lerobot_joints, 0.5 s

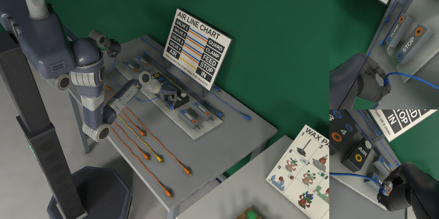R joints -46 3 33 103 -32 -70 12, 474 -207 959, 4 -36 -93, 99 -8 7, 2, tips 15 36 123, 17 60 125, 6 45 62, -10 43 56, -22 42 50. L joints -6 4 21 103 -10 -65 -25, 467 345 960, 0 41 -91, -100 3 1, 2, tips 15 -36 123, 16 -59 125, 7 -45 62, -11 -43 56, -22 -42 51. Torso joints 731. Base. Camera -221 -1030 1980, 45 56 -70, 79 -61 1
{"right_j1.pos": -46.1, "right_j2.pos": 3.3, "right_j3.pos": 32.6, "right_j4.pos": 102.6, "right_j5.pos": -31.6, "right_j6.pos": -70.4, "right_j7.pos": 12.3, "right_grip.pos": 2, "right_thumb_x.pos": 15.2, "right_thumb_y.pos": 35.9, "right_thumb_z.pos": 123.3, "right_index_x.pos": 16.6, "right_index_y.pos": 60.2, "right_index_z.pos": 124.8, "right_middle_x.pos": 6.5, "right_middle_y.pos": 45.3, "right_middle_z.pos": 62.2, "right_ring_x.pos": -10.1, "right_ring_y.pos": 43.0, "right_ring_z.pos": 55.6, "right_little_x.pos": -22.1, "right_little_y.pos": 42.2, "right_little_z.pos": 50.5, "left_j1.pos": -6.1, "left_j2.pos": 3.9, "left_j3.pos": 21.0, "left_j4.pos": 103.4, "left_j5.pos": -10.3, "left_j6.pos": -65.2, "left_j7.pos": -24.9, "left_grip.pos": 2, "left_thumb_x.pos": 14.7, "left_thumb_y.pos": -35.5, "left_thumb_z.pos": 123.4, "left_index_x.pos": 16.2, "left_index_y.pos": -59.4, "left_index_z.pos": 124.8, "left_middle_x.pos": 6.6, "left_middle_y.pos": -44.9, "left_middle_z.pos": 62.2, "left_ring_x.pos": -10.5, "left_ring_y.pos": -43.0, "left_ring_z.pos": 55.7, "left_little_x.pos": -22.1, "left_little_y.pos": -41.8, "left_little_z.pos": 50.9, "t1.pos": 730.7, "forward.pos": 0.0, "left.pos": 0.0, "turn_left.pos": 0.0}

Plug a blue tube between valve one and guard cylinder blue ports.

{"right_j1.pos": -37.4, "right_j2.pos": 17.0, "right_j3.pos": 43.2, "right_j4.pos": 95.5, "right_j5.pos": -12.5, "right_j6.pos": -65.2, "right_j7.pos": -0.1, "right_grip.pos": 0, "right_thumb_x.pos": 17.8, "right_thumb_y.pos": 53.0, "right_thumb_z.pos": 117.3, "right_index_x.pos": 19.1, "right_index_y.pos": 42.7, "right_index_z.pos": 118.0, "right_middle_x.pos": 6.5, "right_middle_y.pos": 45.5, "right_middle_z.pos": 61.9, "right_ring_x.pos": -10.5, "right_ring_y.pos": 43.5, "right_ring_z.pos": 55.3, "right_little_x.pos": -21.6, "right_little_y.pos": 41.9, "right_little_z.pos": 50.6, "left_j1.pos": -9.5, "left_j2.pos": 16.2, "left_j3.pos": 19.4, "left_j4.pos": 95.6, "left_j5.pos": 0.9, "left_j6.pos": -75.1, "left_j7.pos": -14.7, "left_grip.pos": 1, "left_thumb_x.pos": 17.3, "left_thumb_y.pos": -46.6, "left_thumb_z.pos": 119.6, "left_index_x.pos": 17.9, "left_index_y.pos": -46.4, "left_index_z.pos": 120.3, "left_middle_x.pos": 6.6, "left_middle_y.pos": -45.0, "left_middle_z.pos": 62.1, "left_ring_x.pos": -10.7, "left_ring_y.pos": -43.3, "left_ring_z.pos": 55.4, "left_little_x.pos": -21.7, "left_little_y.pos": -41.8, "left_little_z.pos": 51.0, "t1.pos": 730.9, "forward.pos": -0.1, "left.pos": 0.0, "turn_left.pos": 0.0}
